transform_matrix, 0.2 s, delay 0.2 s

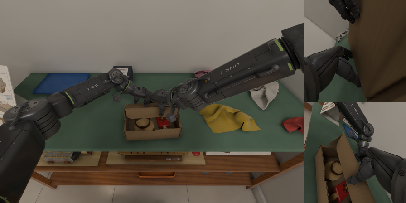R 491 -8 136, 14 16 -98, 65 73 21, 61, tips 9 6 105, 20 80 105, 5 79 106, -8 34 55, -18 33 50. L 594 34 47, 1 -18 -98, -5 98 -18, 81, tips 13 11 103, 19 -88 105, 3 -89 105, -10 -90 102, -24 -87 86. Base. Head 0 46. Camera 135 0 547, 70 0 -72, 0 -100 0
right matrix: -0.744 0.653 0.139 0.491 0.668 0.728 0.157 -0.008 0.001 0.210 -0.978 0.136; gripper: 0.061; thumb: 0.009 0.006 0.105; index: 0.020 0.080 0.105; middle: 0.005 0.079 0.106; ring: -0.008 0.034 0.055; little: -0.018 0.033 0.050
left matrix: -0.999 -0.054 0.007 0.594 -0.054 0.982 -0.178 0.034 0.003 -0.178 -0.984 0.047; gripper: 0.081; thumb: 0.013 0.011 0.103; index: 0.019 -0.088 0.105; middle: 0.003 -0.089 0.105; ring: -0.010 -0.090 0.102; little: -0.024 -0.087 0.086
base: 0.000 0.000 0.000
head: 0.000 0.798

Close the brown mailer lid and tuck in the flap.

right matrix: -0.747 0.650 0.141 0.493 0.665 0.730 0.157 -0.008 -0.001 0.211 -0.977 0.133; gripper: 0.063; thumb: 0.009 0.003 0.105; index: 0.020 0.079 0.105; little: -0.018 0.033 0.049
left matrix: -0.999 -0.045 0.008 0.593 -0.046 0.983 -0.177 0.034 0.000 -0.177 -0.984 0.046; thumb: 0.013 0.010 0.103; index: 0.022 -0.092 0.103; middle: 0.003 -0.090 0.105; little: -0.024 -0.088 0.086
